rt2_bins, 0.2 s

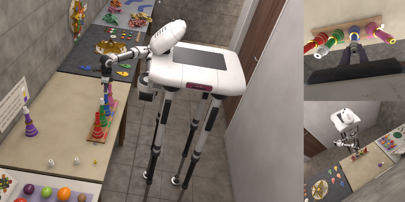R 524 -100 238, 0 0 -100, 5 -100 0, 24. Base. Camera 197 1242 1301, 0 -77 -63, -99 -10 12

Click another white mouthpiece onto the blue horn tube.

0 128 128 126 128 128 128 223 128 128 128
